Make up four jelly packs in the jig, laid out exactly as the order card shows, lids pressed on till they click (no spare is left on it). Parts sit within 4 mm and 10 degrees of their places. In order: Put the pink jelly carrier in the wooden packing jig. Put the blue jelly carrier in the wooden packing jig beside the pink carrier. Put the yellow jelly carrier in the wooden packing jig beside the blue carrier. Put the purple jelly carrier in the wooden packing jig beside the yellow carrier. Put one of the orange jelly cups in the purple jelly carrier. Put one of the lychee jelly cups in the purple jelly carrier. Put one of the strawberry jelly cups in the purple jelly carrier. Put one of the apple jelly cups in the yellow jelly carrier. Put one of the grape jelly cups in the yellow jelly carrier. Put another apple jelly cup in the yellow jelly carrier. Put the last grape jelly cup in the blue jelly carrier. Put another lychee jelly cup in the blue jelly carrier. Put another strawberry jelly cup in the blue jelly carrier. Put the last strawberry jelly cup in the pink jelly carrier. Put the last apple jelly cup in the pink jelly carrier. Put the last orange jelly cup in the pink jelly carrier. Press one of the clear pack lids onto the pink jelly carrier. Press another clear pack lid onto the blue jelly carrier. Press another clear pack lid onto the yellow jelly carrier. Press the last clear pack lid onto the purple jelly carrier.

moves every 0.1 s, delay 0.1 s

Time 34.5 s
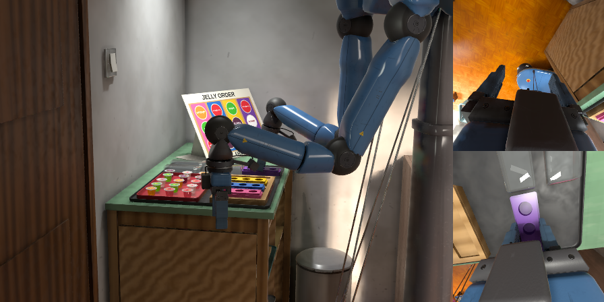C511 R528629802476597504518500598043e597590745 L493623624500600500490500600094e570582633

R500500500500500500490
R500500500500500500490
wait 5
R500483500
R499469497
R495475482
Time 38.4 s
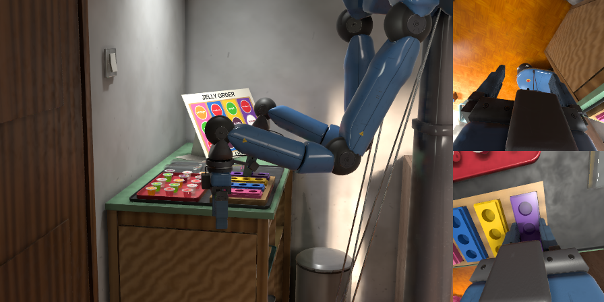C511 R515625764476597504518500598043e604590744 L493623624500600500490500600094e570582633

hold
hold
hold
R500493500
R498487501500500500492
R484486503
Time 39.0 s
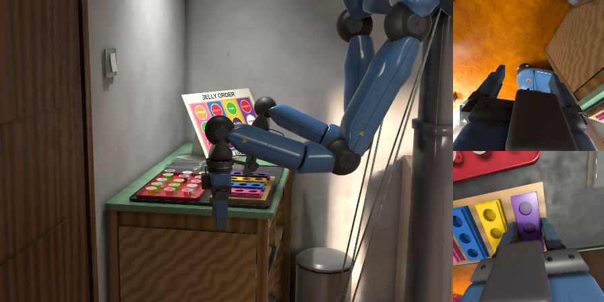C511 R515623764476597505518500598054e604590744 L493623624500600500490500600094e570582633

R468487506
R458492508
R455497509
R456499509
R457499508
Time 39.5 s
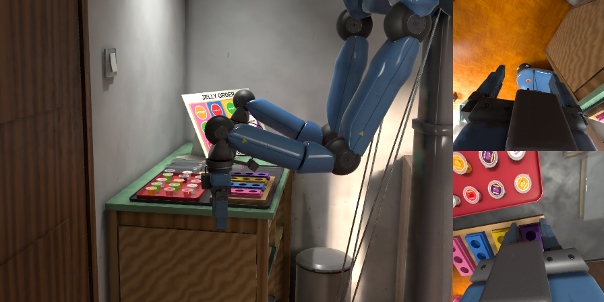C511 R495619768477597504518500598046e585590748 L492623624500600500490500600094e570582633

R461501507500500501500
R468504507
R478506505
R488506502
R495503501
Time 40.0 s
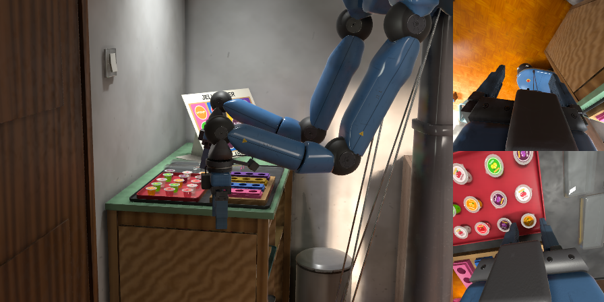C511 R478621772477597504518500598046e568585752 L492623624500600500490500600094e570582633

hold
hold
hold
hold
R500507500
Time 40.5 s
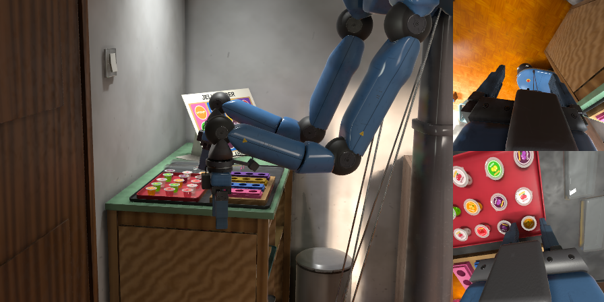C511 R477621772476597504518500598046e567585752 L493623624500600500490500600094e570582633

R501513500500500500494
R501514499
R500511500
R500506500
hold
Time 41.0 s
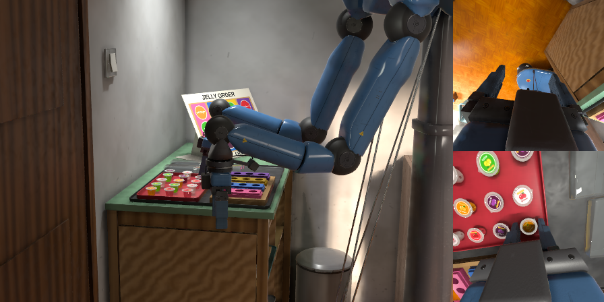C511 R477627772476597504518500598040e568585752 L492623624500600500490500600094e570582633

hold
R501500500500500500460
hold
hold
R500500500
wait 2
R500485500
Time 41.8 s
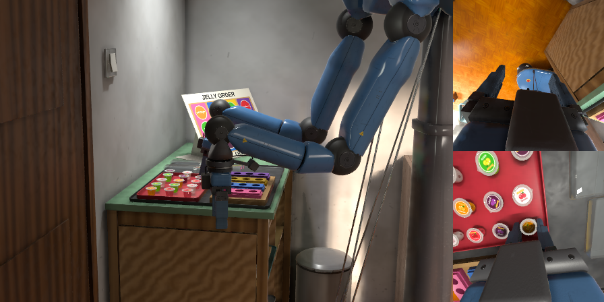C511 R478628772476597504518500598034e568585752 L493623624500600500490500600094e570582633

R502471500
R515470497
R531477494
R541487492
R546495491
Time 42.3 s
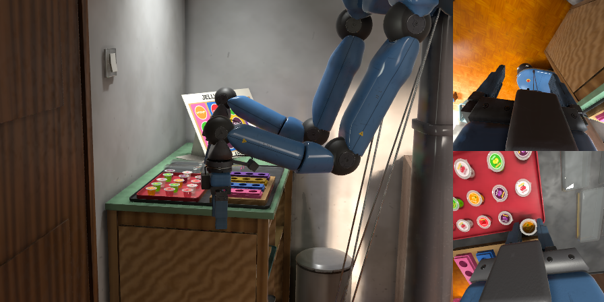C511 R484616770476597504518500598034e572587751 L492623624500600500490500600094e570582633

R547500491
R547501491
R547501491
R546501492
R542502492
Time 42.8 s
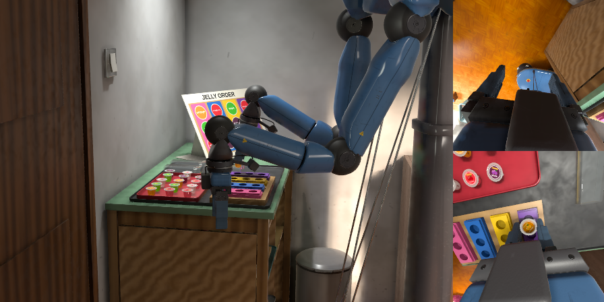C511 R510615765476597504518500598034e595590746 L492623624500600500490500600094e570582633

R536503493
R525504495
R515505497
R507503499
hold
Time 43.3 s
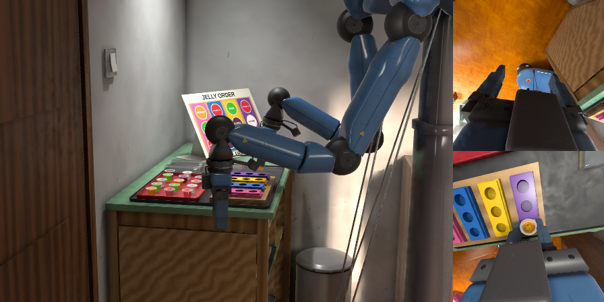C511 R527616762476597504518500598034e613589741 L493623624500600500490500600094e570582633

hold
hold
hold
R500507500
R500514500
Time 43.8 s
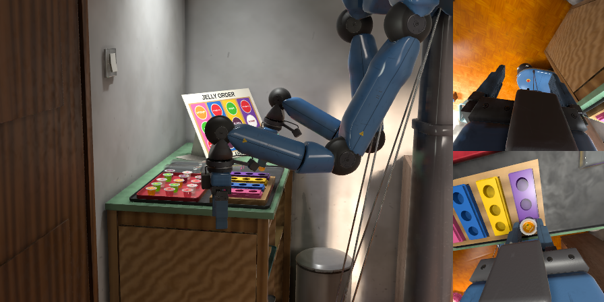C511 R527617762476597504518500598034e613589741 L493623624500600500490500600094e570582633

R501515500
R501512500500500500511
R500507500
hold
hold
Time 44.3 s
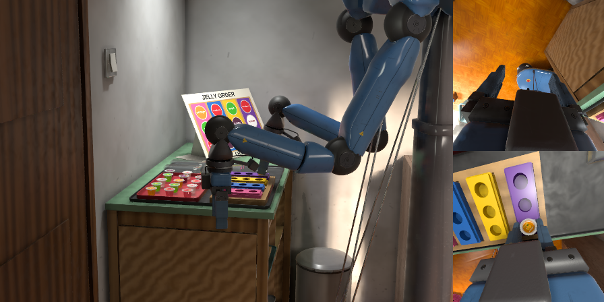C511 R527623762476597504518500598041e616589741 L493623624500600500490500600094e570582633

hold
hold
R500491500
R497483501
R481482504
R464485507
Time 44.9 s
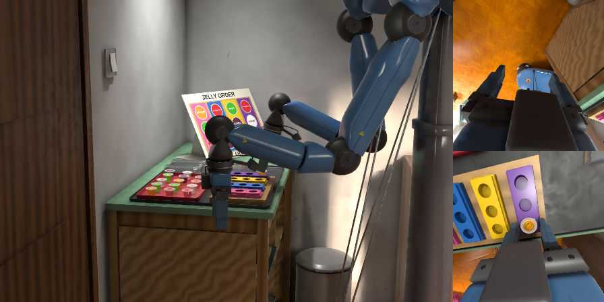C511 R527620762476597504518500598045e614589741 L493623624500600500490500600094e570582633

R453492509
R450497510
R450499510
R451499509
R451499509
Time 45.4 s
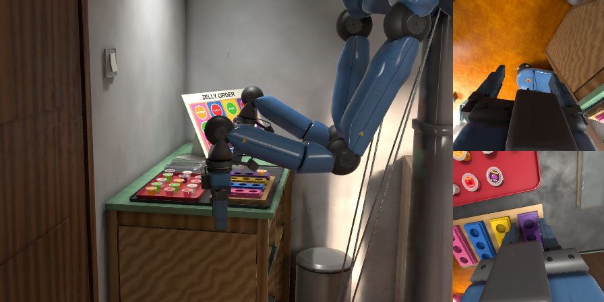C511 R502616767477597504518500598045e587590747 L492623624500600500490500600094e570582633

R451499509
R451500509
R451501509
R456505509
R463510507
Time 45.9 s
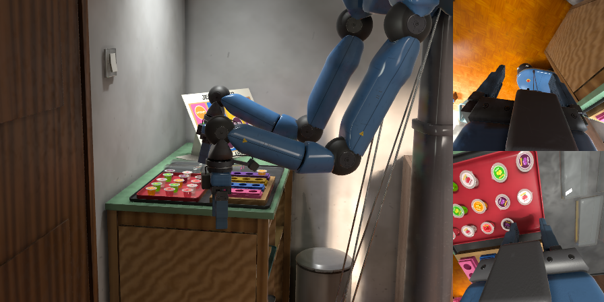C511 R474616772477597504518500598045e562583753 L492623624500600500490500600094e570582633

R476513504
R489513502
R498508500
R500502500
hold
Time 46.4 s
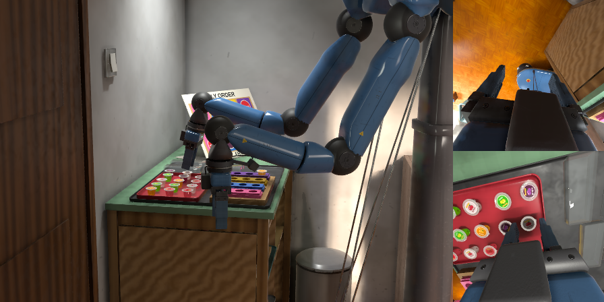C511 R463622775477597504518500598045e553578755 L492623624500600500490500600094e570582633

hold
hold
R501506500
R501512499500500500494
R500513499
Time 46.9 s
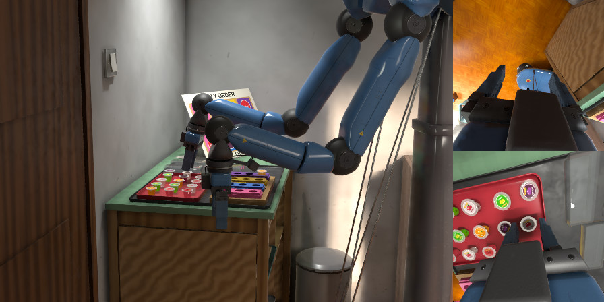C511 R463624775476597504518500598045e554579755 L492623624500600500490500600094e570582633

R500511500
R500507500
hold
hold
R501499500500500501461
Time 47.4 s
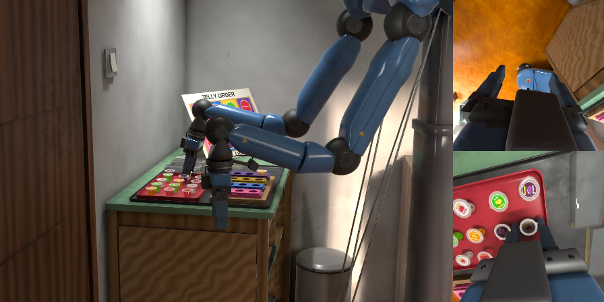C511 R463628774477597504518500598039e554579755 L492623624500600500490500600094e570582633

hold
hold
hold
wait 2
R500485500
R503471500
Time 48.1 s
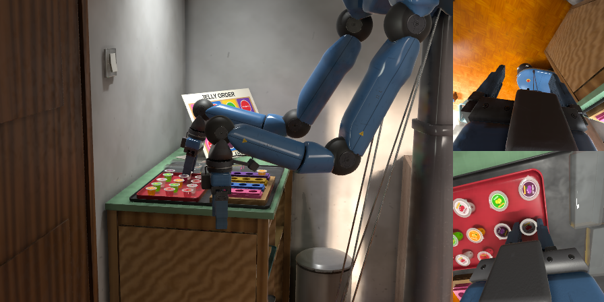C511 R463627774476597504518500598034e555579755 L492623624500600500490500600094e570582633

R517470497
R533477493
R544487491
R549495491
R550500491
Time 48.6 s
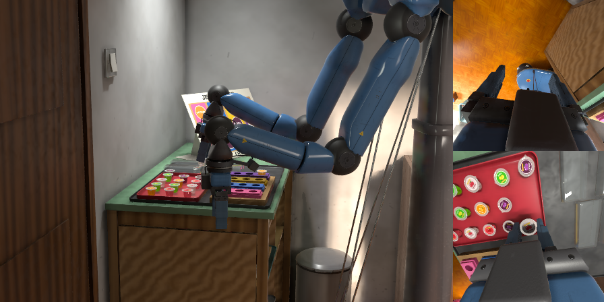C511 R478615771475597504518500598034e564584753 L492623624500600500490500600094e570582633

R550501490
R551501490
R550501491
R547502491
R541504492
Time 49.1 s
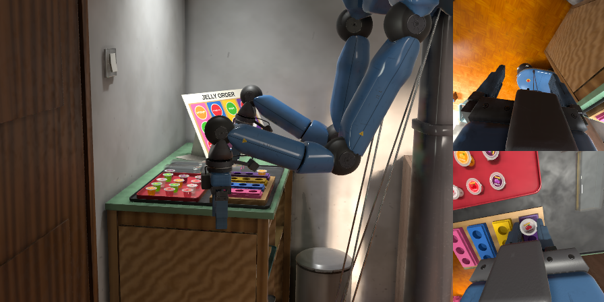C511 R506615766475597504518500598034e589590747 L492623624500600500490500600094e570582633

R529505495
R517505497
R508504499
hold
R500500500
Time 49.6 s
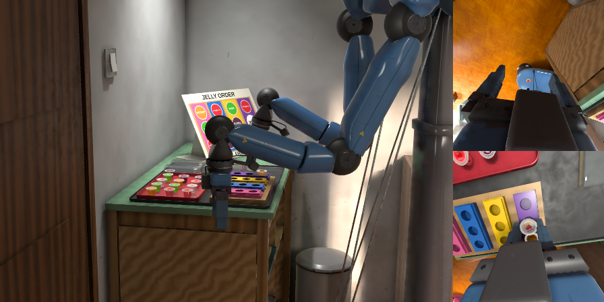C511 R517617764476597504518500598034e603590744 L492623624500600500490500600094e570582633

hold
hold
R500506500
R500513500
R500515500
R500512500500500500511
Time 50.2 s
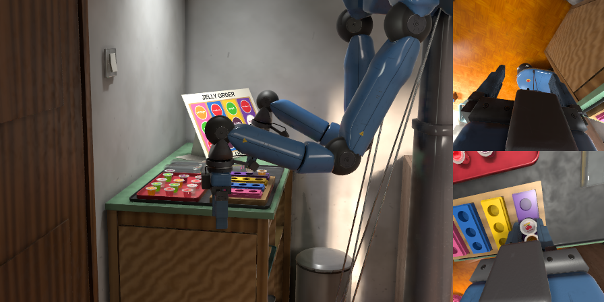C511 R517620764476597504518500598034e604590743 L493623624500600500490500600094e570582633

R501507500
hold
hold
hold
hold
